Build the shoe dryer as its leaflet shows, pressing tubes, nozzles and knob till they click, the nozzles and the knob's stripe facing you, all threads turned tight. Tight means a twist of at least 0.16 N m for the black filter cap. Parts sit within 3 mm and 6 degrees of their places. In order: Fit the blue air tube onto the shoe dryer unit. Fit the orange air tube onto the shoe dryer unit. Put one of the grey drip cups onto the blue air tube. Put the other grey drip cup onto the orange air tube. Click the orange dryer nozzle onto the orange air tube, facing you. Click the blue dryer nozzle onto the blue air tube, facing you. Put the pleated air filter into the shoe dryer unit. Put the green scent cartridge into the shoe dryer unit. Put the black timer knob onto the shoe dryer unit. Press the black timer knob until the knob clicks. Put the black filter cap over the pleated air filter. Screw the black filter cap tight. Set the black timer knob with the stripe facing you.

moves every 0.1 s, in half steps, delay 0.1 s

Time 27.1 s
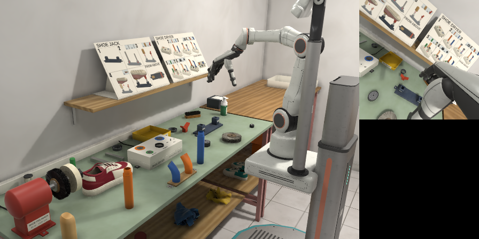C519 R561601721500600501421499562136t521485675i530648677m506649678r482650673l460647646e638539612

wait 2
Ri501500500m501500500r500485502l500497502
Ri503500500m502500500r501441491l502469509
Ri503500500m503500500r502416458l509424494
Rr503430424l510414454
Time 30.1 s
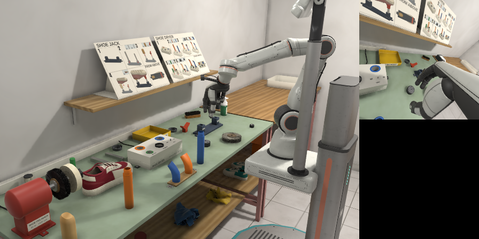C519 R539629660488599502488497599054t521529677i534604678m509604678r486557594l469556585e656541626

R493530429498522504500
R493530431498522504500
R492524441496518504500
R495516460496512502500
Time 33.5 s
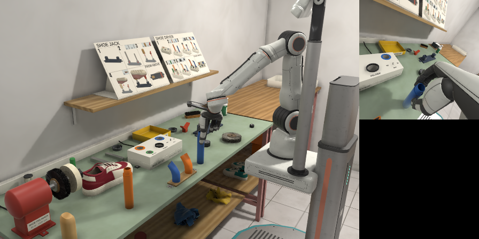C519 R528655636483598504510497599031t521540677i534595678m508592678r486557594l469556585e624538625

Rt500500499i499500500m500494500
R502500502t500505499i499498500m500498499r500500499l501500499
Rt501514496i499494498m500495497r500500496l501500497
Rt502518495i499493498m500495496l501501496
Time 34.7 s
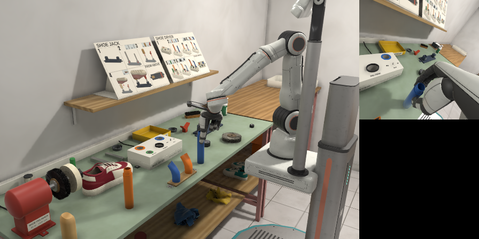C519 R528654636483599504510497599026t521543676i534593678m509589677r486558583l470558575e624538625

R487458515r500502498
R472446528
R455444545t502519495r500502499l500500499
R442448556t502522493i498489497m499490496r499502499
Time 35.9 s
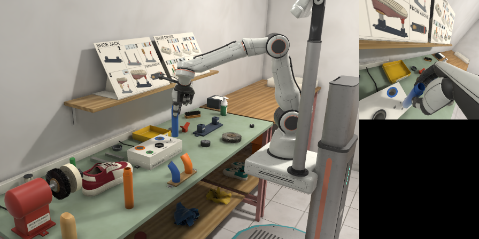C519 R494630668484599505509497599026t521544676i534593678m509589678r485561580l469559572e607541627

R462524536
R478516523
R493508510
R500502502
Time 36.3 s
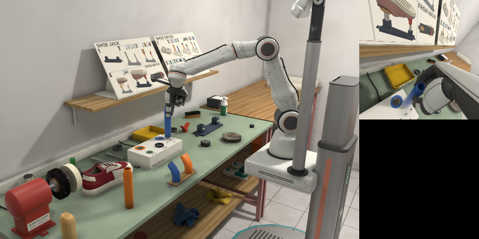C519 R486634675483598506510496599026t521544676i534593678m509589678r485561580l469559572e597544630

hold
R502498498502500502500
hold
R504498500
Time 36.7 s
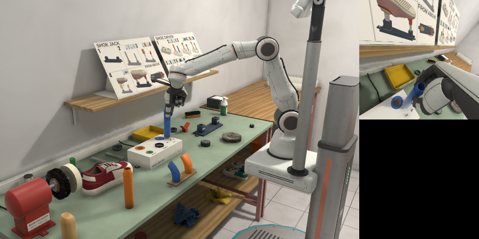C519 R485635675482598507509495599026t521544676i534593678m509589678r485561580l469559572e597544630

hold
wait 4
R504496500
hold
hold
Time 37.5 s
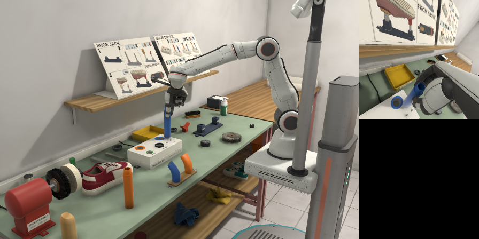C519 R486635675482598507509495599026t521544676i534593678m509589678r485561580l469559572e598544629

hold
R492498499
R480498497500500498500
R470500496
R464500498498498498500
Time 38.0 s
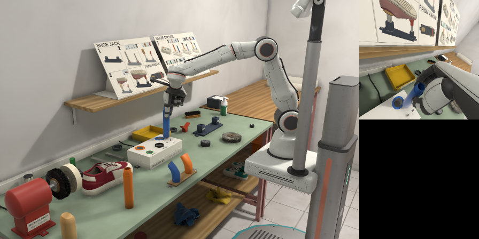C519 R483635675483598507510495599026t521544676i534593678m509589678r485561580l469559572e595545629

R464500498
R470502498
R486506499t503521494i497488497
R498508502
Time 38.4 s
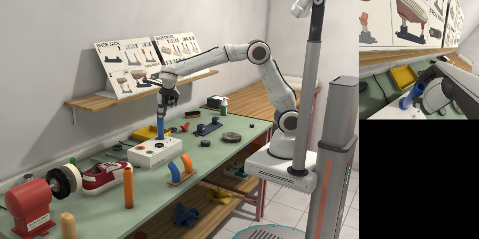C519 R475635674484599506509495600026t521544676i534593678m509589678r485561580l469559572e588548630

R504506504
R504506504
R504508502
R504512500
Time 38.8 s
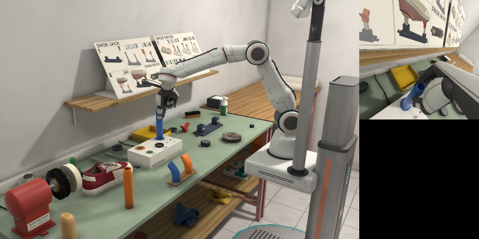C519 R475637675484598506509495600026t522544676i533594678m508589677r485561580l469559572e587549630

hold
hold
R502502498
R502496496
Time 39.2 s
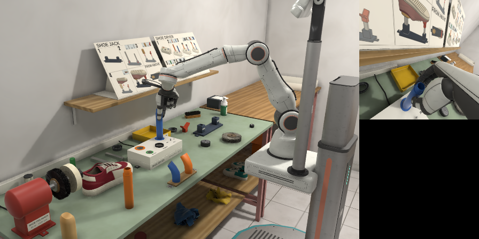C519 R475637675483598506509495600026t523544676i533594678m508588677r485561580l469559572e587549630

R500498496
R500504498502500500500
R502508500
R504512500
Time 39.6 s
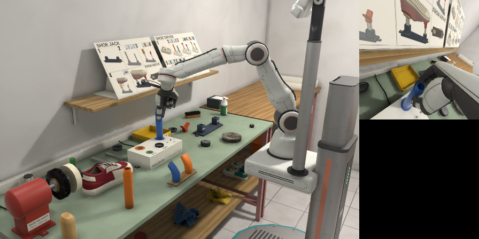C519 R474637674483598507509494599026t523544676i533594678m508588677r485561580l469559572e586549630

R504512500t501521494i499487496m500491497
hold
hold
R504502500
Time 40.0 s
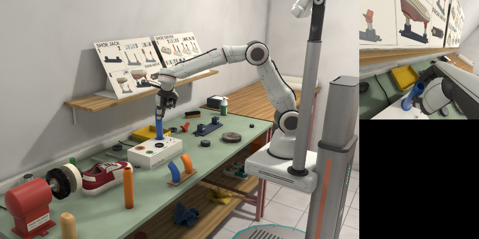C519 R474637674483598507509494599026t523544676i534593678m509589677r485561580l469559572e586549630

R504492500
R506492502500500502500
R506494504502500504500
R506500502502500504500
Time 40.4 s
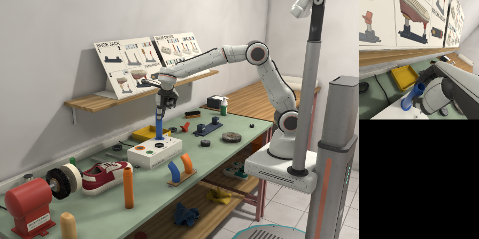C519 R474637674483598507509495599026t522544676i534593678m509589678r485561580l469559572e587549630

R504506500
R504508500
R504510500
hold
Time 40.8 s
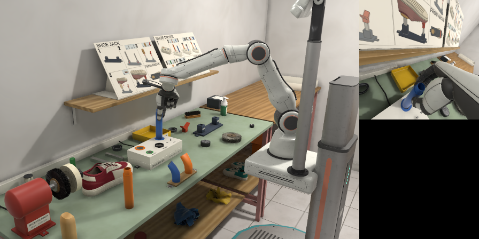C519 R475637674481598508509494599026t522544676i534593678m509589678r485561580l469559572e588548630

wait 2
R502502502
R502494502498500498500
R500494502
R500494500498500496500
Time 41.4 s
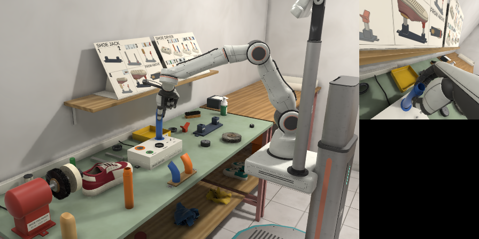C519 R475637674482598507509494599026t522544676i534593678m509589678r485561580l469559572e588549630

R502500500
R502504502498500498500
R502508502
R502508500
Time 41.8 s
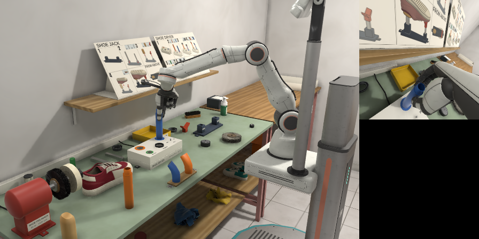C519 R474638675484599506509495600026t522544676i534593678m509589678r485561580l469559572e586549630

hold
hold
hold
R504510500t503534487i497481494m500485494l501500501
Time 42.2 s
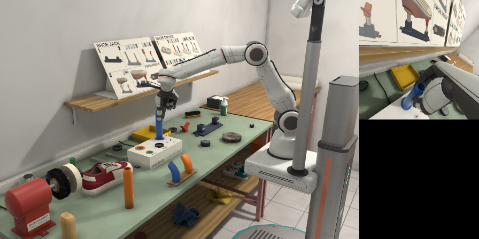C519 R474639675484599506509495600026t522544676i534593678m509589678r485561580l469559572e586550630

R504522500t505550477i496473490m499477489
R504532500t506551476i495472490m499476489
R502536500m499475488
R502534498i495471490
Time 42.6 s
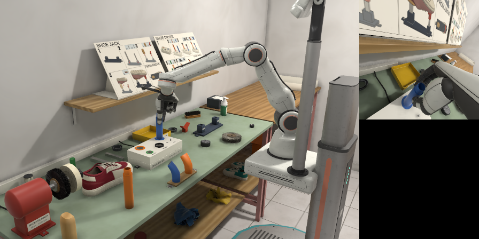C519 R475645675485599506509495600025t521545676i534593678m509589678r485561580l469559573e585550630

R504526498
R506528498
R506534498t507550476i496473490m498474487l500500499
R504536498
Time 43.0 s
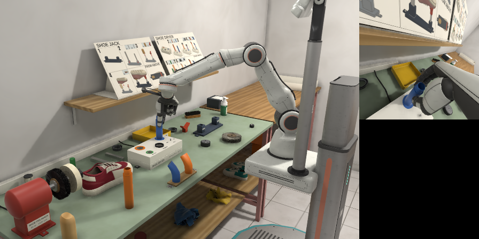C519 R474647675483598507509494599024t521546676i534593678m510590678r485561580l469559573e583551630

hold
hold
hold
R504516500
R506502500t505538484i496479493m499479491
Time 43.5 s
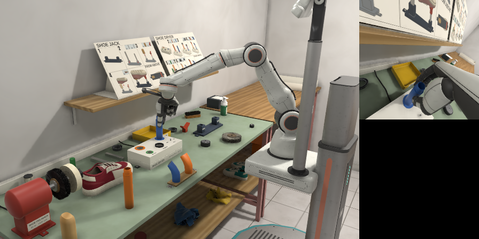C519 R474647675483598507509494599024t521547675i535594678m509590678r485561580l468559572e583551630

R504498500t501513496i498493498m500493497
Rt500499500i500501500m500501500
Rt500499500
Rt500498500i500501500m500502500
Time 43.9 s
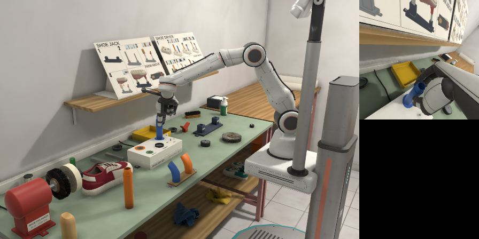C519 R475647675484599506509495599026t521545676i535595678m509591678r485561580l468559572e584551630

Rt500498500i500501500m500502500
Rt500493500i499505500m500506500r500499502l500499502
R504498500t500487501i499511500m500511500r500500505
Rt500489501i498510500m500509500r500497508l501497507
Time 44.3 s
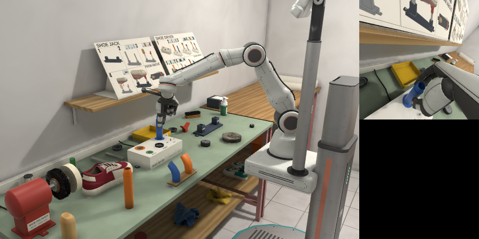C519 R475647674484599506509495600037t521540676i535600678m509596678r485560581l468559573e584551630

Ri499503500m500504500r500499505l501499504
R504496502i499497500r501496506l502498507
R508484503i500495500r500498505l501499506
R516474503
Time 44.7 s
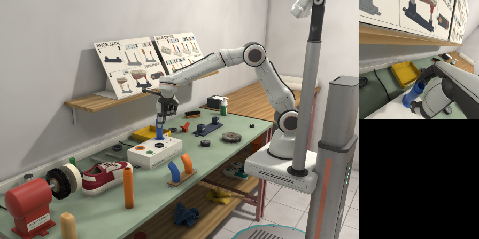C519 R475647675484599506509495600051t521531677i534604678m509602678r486557589l469556580e584551630

R541468513500496500500r500500503
R569472521500490500500t500497500i500502500m500503500l501500502
R585484518498484500500i500503500l501500501
R586500506498480500500
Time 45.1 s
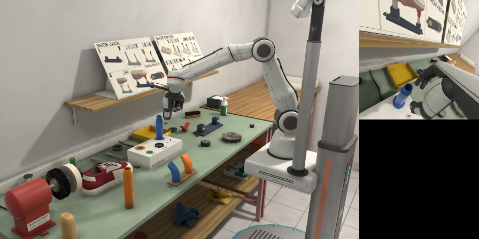C519 R486641677484599505503496600053t521529677i534603678m509604678r486557593l470555584e594545630

R565510480498478500500
R539512454498478500500
R509510426500478498500
R488508409500478498500
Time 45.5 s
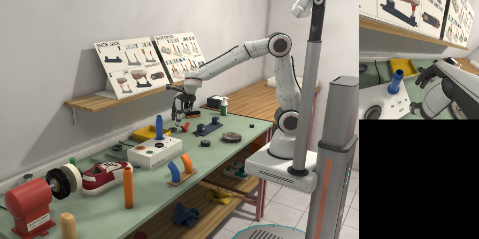C519 R497643671483599501486497599056t521528677i534605678m509605678r486557593l470555585e610540629

R475506400500478498500
R467504398498478498500
R463502399498480500500
R463502399498480500500
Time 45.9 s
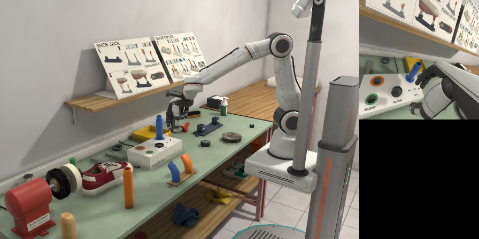C519 R491645649484599499470496595056t521528677i534605678m509605678r486557593l470555585e610540626

R461500399498480500500
R460502401496482500500
R461502399496482502500
R464500401498480502500
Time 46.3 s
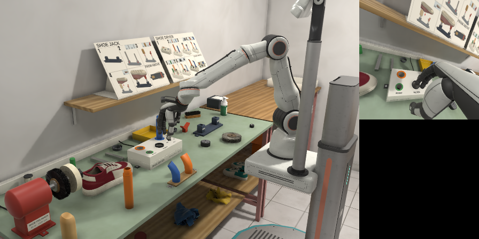C519 R482646626485599497457497590056t521528677i534605678m509605678r486557593l470555585e604542622

R467500400498480502500
R467502398498480500500
R471502398498478500500
R475504398498478502500
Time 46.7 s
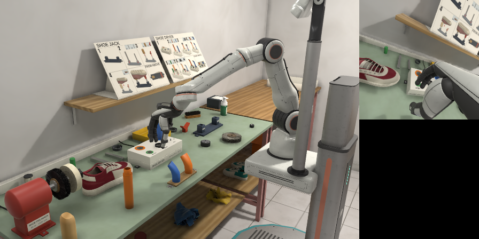C519 R475646604486599495444496583056t521528677i534605678m509605678r486557593l470555585e597545616

R479504396496478502500
R479506396496476500500
R475506398498476500500
R473508398498476502500
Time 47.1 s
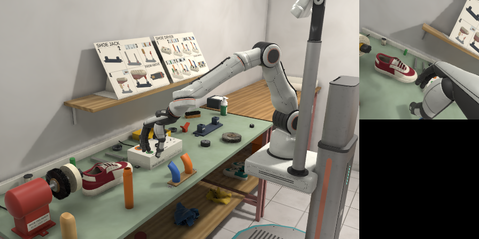C519 R470648581488599492430497572056t521528677i534605678m509605678r486557593l470555585e592548609

R470508404496478502500
R468506416496482500500
R474504440496488500500
R482502465496492500500
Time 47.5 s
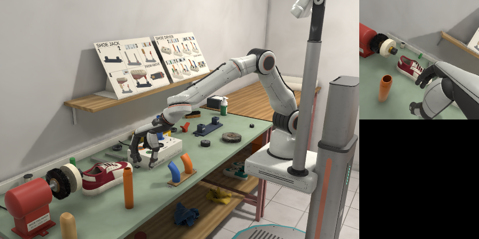C519 R463650561490599489421498561056t521528677i534605678m509605678r486557593l470555585e585554601

R493498486498496502500
R498498496
hold
hold
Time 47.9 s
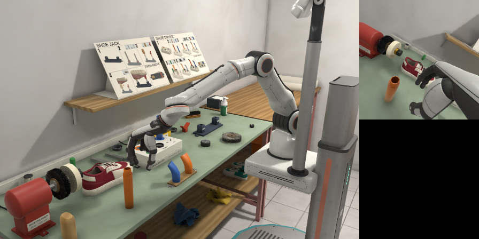C519 R461650557489599489419498559056t521528677i534605678m509605678r486557593l470555585e583556599

hold
R502498502
hold
R502498502
R500498502
hold
R502498502
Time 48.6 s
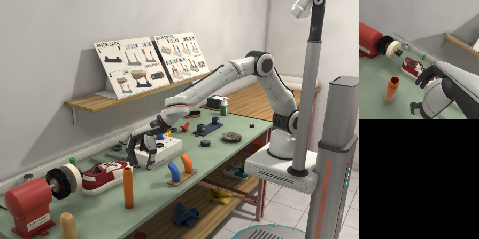C519 R461650558489599488419498559056t521528677i534605678m509605678r486557593l470555585e583556599

hold
R502498500
R499498492
R493498482
R484500465500498502500
R477500452
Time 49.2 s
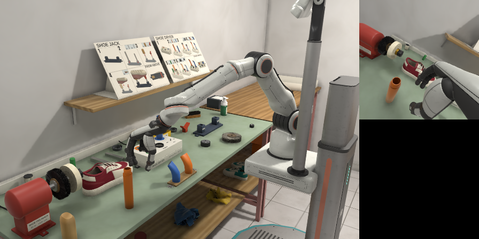C519 R460650556489599488419498559056t521528677i534605678m509605678r486557593l470555585e582557598

R475504446498500502500
R475506448498500502500
R479506459
R484506471
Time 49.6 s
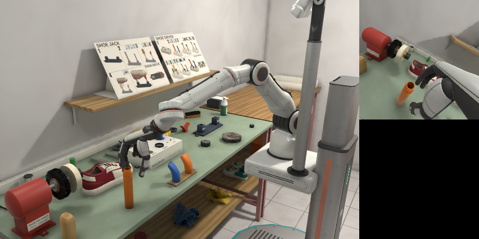C519 R455651544489599488419498559056t521528677i534605678m509605678r486557593l470555585e576565592

R489506479
R493506486
R496502494
hold
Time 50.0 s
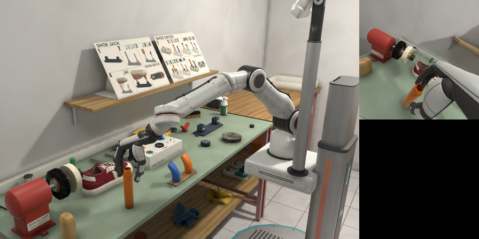C519 R451653539488599488419498558056t521528677i534605678m509605678r486557593l470555585e573570588

hold
hold
hold
Rt501504500i500497500m500496500
Rt501506500i500495500m500494500
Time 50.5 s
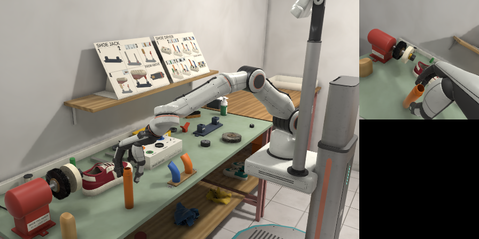C519 R451653539488598487419498558056t521528677i534605678m509605678r486557593l470555585e573570588

Ri500495500
Rt500505500i500495500m500494500
Rt500504500i500495500m500494500
Rt500504500i500495500m500494500
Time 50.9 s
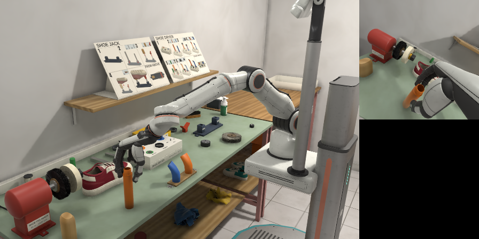C519 R451653539488598487419498558044t522534677i534600678m509599678r486557593l470555585e573570588

Rt500504500i500495500m500494500
Rt500504500i500495500m500494500
Rt499504500i500495500m500494500
Rt499505500i500494500m500494500
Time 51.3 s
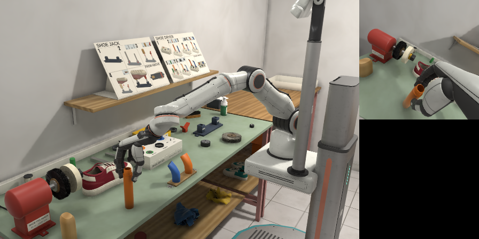C519 R451653539488598487419498558032t522539677i534593678m509591678r486557593l470555585e573570588

Rt500504499i499498499m500498499
Rt501513496i499495498m500495497r500501497l500500498
R502500500t502521494i498492497m500492496r500500496l501500496
Rt502523493i498489497m499490495r500500496
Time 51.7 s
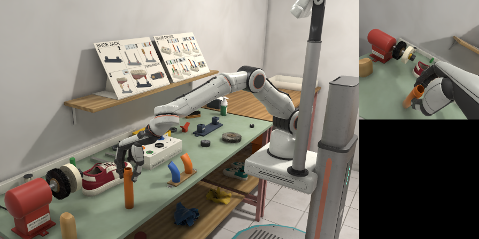C519 R451653539488598487419498558028t521540677i534591678m509588678r486557593l470556584e573570588

Rm499489496r500500496l501501496
Ri499488497r500500496l501501496
Rr500501496
Rr500501496l500501497
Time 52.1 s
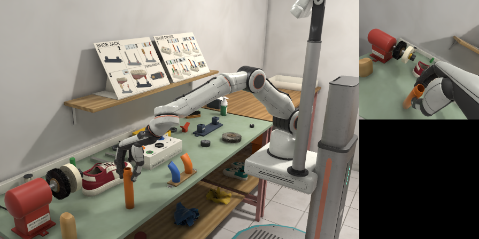C519 R451653539488598487419498558027t522542676i533591678m508588678r486557587l470556579e573570588

Rr499501496l500501497
R502496502
R502484502r499501497l500501497
R502472506
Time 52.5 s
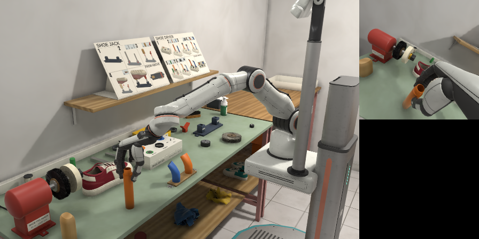C519 R451653539488598487419498558026t522541676i534591678m508587678r486558582l470558575e573570588

R505462522500506500500
R509458547500514500500r500502499l500501499
R515460573500524500500
R520468594500530500500
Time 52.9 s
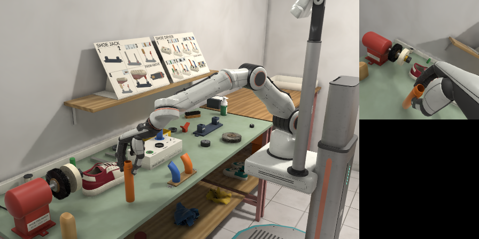C519 R452646544487598488422498562026t522541676i534591678m508587678r486559580l469559573e575567591

R521476604500532498500r499502499
R521480606502534498500
R521480606502534498500
R523478604502534498500
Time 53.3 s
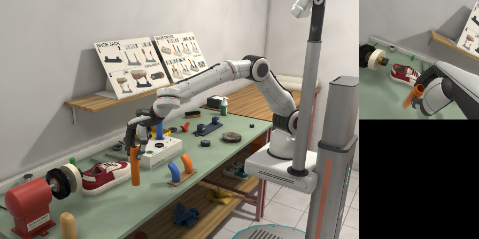C519 R456640565485598490439498579026t522541676i534591678m508587678r485561579l469559572e579560598

R523476604504534496500
R523474604504532496500
R519472601502532498500
R515470603502532498500
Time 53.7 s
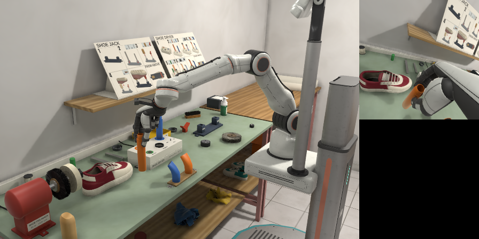C519 R460635588484599495460498592026t522541676i534591678m508587678r485561579l469559572e582555605

R509470603502532498500
R505472605502532498500
R501478606504532500500
R497488606504532500500
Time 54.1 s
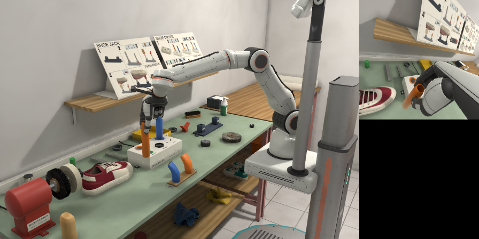C519 R462629610484599498483499599026t522541676i534591678m508587678r485561579l469559572e581554611

R494506598502530502500
R492520588502526502500
R496522562504518502500
R498518536502510500500
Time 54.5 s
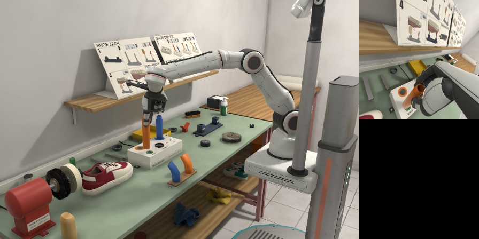C519 R461630632483598503505498600026t522541676i534591678m508587678r485561579l469559572e576557616

R501508514502506500500
R502502504
hold
hold
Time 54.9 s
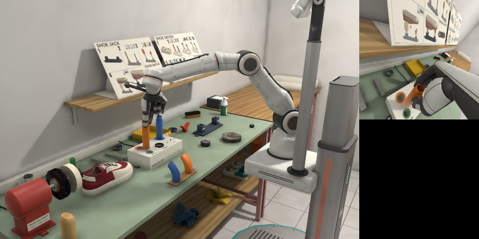C519 R460633637483598505510497599026t522541676i534591678m508587678r485561579l469559572e574558617

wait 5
R504496498
hold
hold
hold
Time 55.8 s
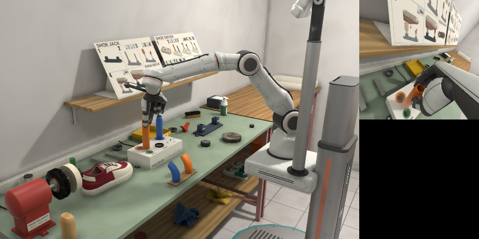C519 R460633636483598505510497599026t522541676i534591678m508587678r485561579l469559572e574558617

R494498506
R485498513
R477500519
R470500522t502521494i497488496
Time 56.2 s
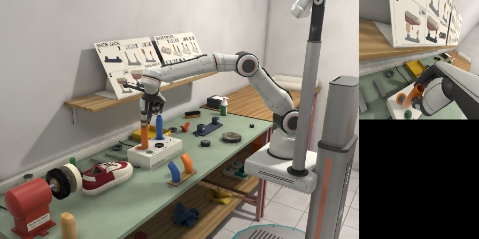C519 R458633638483598505510497599026t522541676i534591678m508587678r485561579l469559572e572560617

R473504520
R477508517
R489508511
R500506506
